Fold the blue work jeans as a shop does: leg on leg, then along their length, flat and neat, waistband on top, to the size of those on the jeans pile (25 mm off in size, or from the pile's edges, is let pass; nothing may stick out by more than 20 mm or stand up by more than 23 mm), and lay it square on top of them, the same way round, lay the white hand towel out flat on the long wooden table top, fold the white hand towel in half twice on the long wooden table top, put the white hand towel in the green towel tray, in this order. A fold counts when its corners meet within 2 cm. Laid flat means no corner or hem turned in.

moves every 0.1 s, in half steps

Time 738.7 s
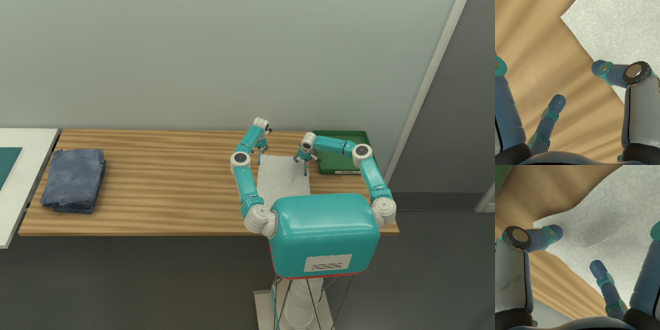C545 R592900660499596529400502490044t500472623i596500609m500529623r404500608e652835603 L530888662500599513600500503042t500528623i595500610m500472623r404500608e505839587

hold
R500492498
R500488498498500500500
R500480500496500500500
R500474500496500498500
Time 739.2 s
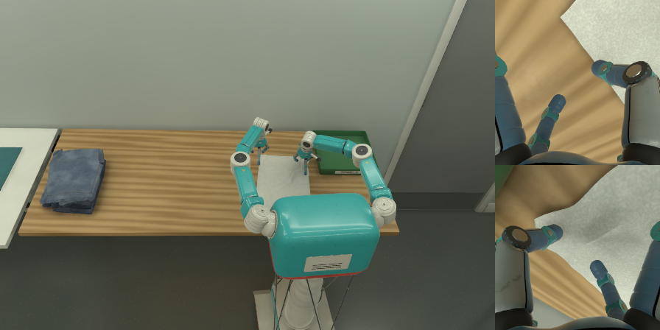C545 R592898660499596527400501490044t500472623i596500609m500529623r404500608e651835603 L530888662500599513600500503042t500528623i595500610m500472623r404500608e505839587

R500470500494500499500
R498468502492500499500
R495468509492500499500
R493470511492500499500
R493474513494500501500
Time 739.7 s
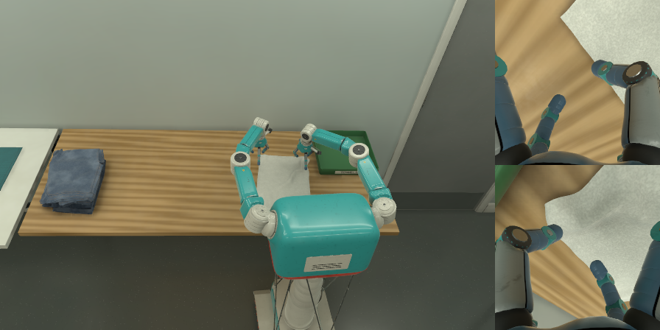C545 R591891661500598521401502490044t500471623i596500609m500529623r404500608e646833602 L530888662500599513600500503042t500528623i595500610m500472623r404500608e505839587

R493480511496500500500
R495486509496500500500
R494490505
hold
hold
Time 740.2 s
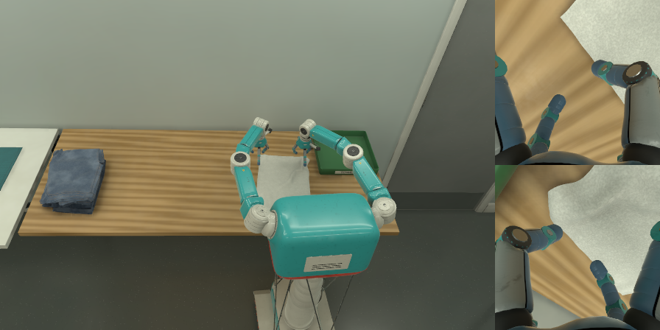C545 R590888664499598517401501490044t500471623i596500609m500529623r404500608e639834600 L530888662500599513600500503042t500528623i595500610m500472623r404500608e505839587

R502496498
hold
hold
hold
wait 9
L501496488
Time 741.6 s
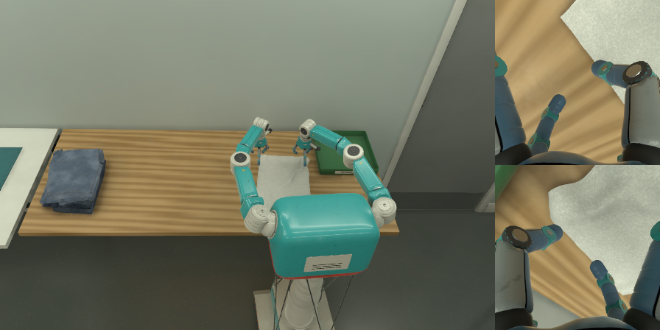C545 R590888664499598518401501490044t500471623i596500609m500529623r404500608e640834600 L530888661500599513600500503042t500528623i595500610m500472623r404500608e505839587

L503496476
L504498461498500500500
L507498447496500500500
L509500433494500499500
L510500425494500499500
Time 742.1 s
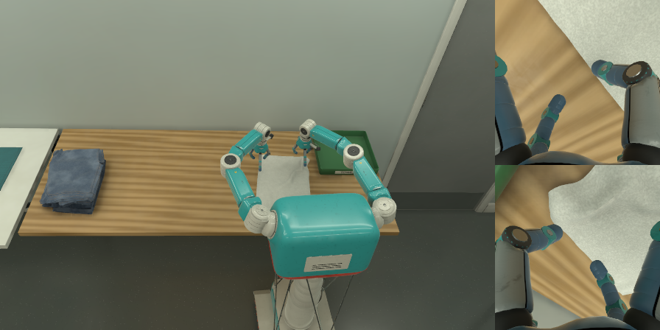C545 R590888664499598518401501490044t500471623i596500609m500529623r404500608e640834600 L531889648500599510600500503042t500528623i595500610m500472623r404500608e493839583

L510502423494500501500
L512504424492500501500
L513506428492500499500
L511506432492500499500
L511508432494500499500
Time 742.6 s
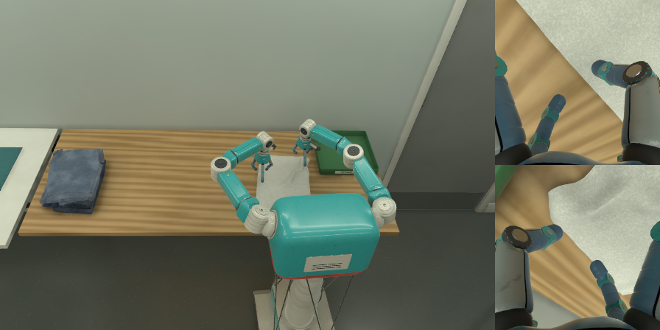C545 R590888664499598518401501490044t500471623i596500609m500529623r404500608e640834600 L534891629500600504600500503042t500528623i595500610m500472623r404500608e483839577

L511510434494500499500
L512512438494500501500
L510518443494500501500
L511528447
L511538451
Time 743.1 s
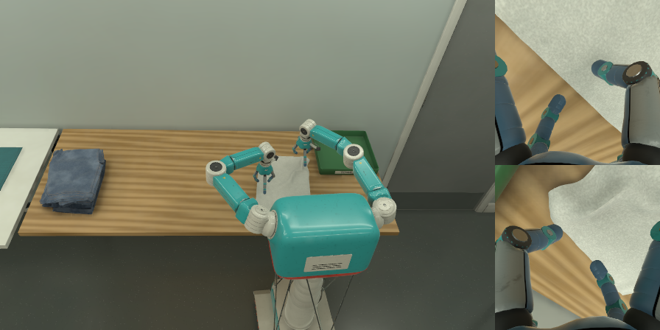C545 R590888664499598518401501490044t500471623i596500609m500529623r404500608e640834600 L537896614500600500600500503042t500528623i595500610m500472623r404500608e477842574

L508538459
L507534469
L504524479
L505516485
hold
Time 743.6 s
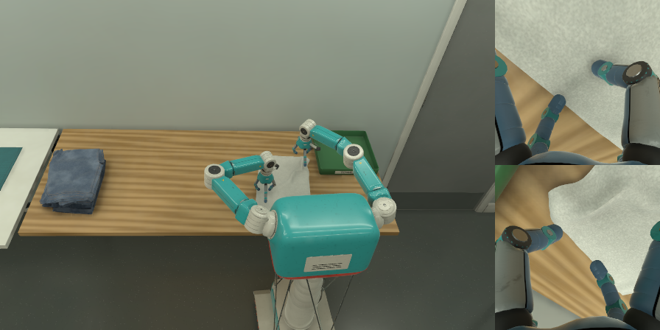C545 R590888664499598518401501490044t500471623i596500609m500529623r404500608e640834600 L538905607500600500600500503042t500528623i595500610m500472623r404500608e475846572

L502500496
hold
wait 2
L500498500
L500500500
L500502498
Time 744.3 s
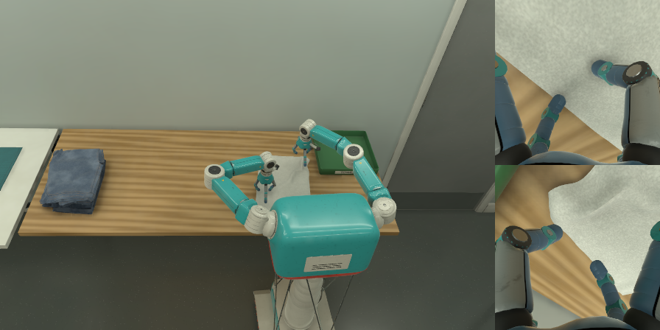C545 R590888664499598518401501490044t500471623i596500609m500529623r404500608e640834600 L538905607500600500600500503042t500528623i595500610m500472623r404500608e475846572

L500502498
hold
L500500498
L500502498
L502502498
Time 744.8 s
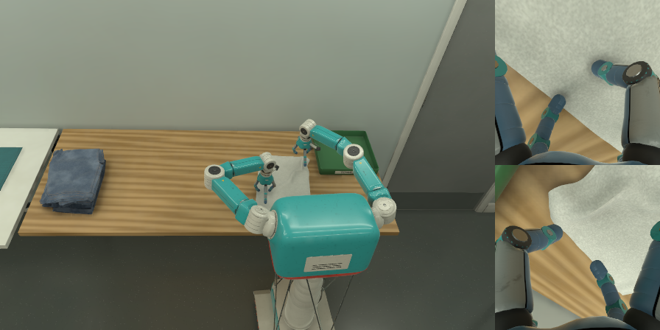C545 R590888664499598518401501490044t500471623i596500609m500529623r404500608e640834600 L538906607500600500600500503042t500528623i595500610m500472623r404500608e475847572

L502502498
hold
L500500498
L500502498
hold
